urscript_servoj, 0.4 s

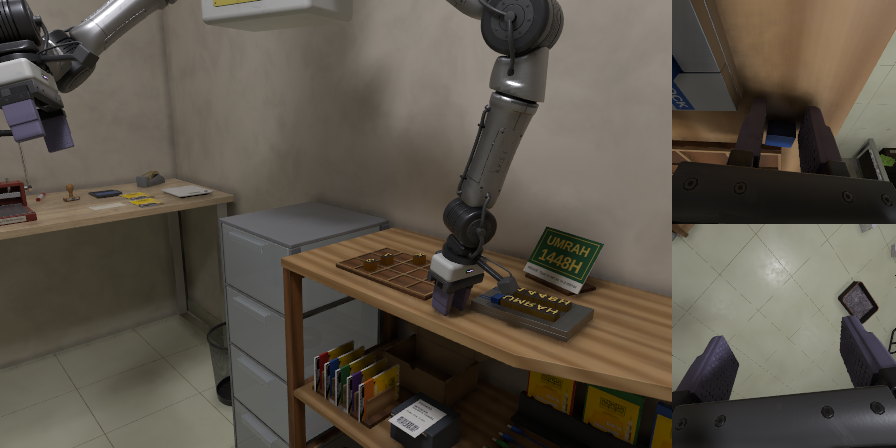R joints 46 21 -59 90 -120 82 -80, 517 -32 1203, 0 35 -94, 72 65 24, 94. L joints 11 61 -100 77 52 -7 -70, 64 455 877, -9 -19 -98, 91 -41 0, 32. Torso joints 716. Camera 889 738 1260, -81 -53 -26, -55 84 0
servoj([0.7953, 0.3635, -1.0279, 1.5733, -2.0891, 1.4368, -1.3896]) # right
rq_move(0) # right
servoj([0.1882, 1.0614, -1.7493, 1.3465, 0.9036, -0.1271, -1.2261]) # left
rq_move(169) # left
set_torso([0.716])

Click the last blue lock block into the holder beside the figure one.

rq_move(255) # left
